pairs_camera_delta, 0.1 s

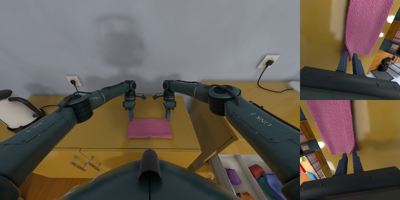R 114 115 639, 0 97 25, 0 -25 97, 15. L -119 117 638, 0 97 24, 1 24 -97, 15. Base. Head 0 43. Camera 798, 0 -73 -68

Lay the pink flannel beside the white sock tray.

R: position x=+0 y=-12 z=+2 rotation rx=+1.4 ry=+0.2 rz=-0.1 | L: position x=+0 y=-12 z=+2 rotation rx=+1.5 ry=+0.0 rz=+0.0 | base forward=+0 left=+0 turn_left=+0.0 | head pan=+0.1 tilt=+0.0
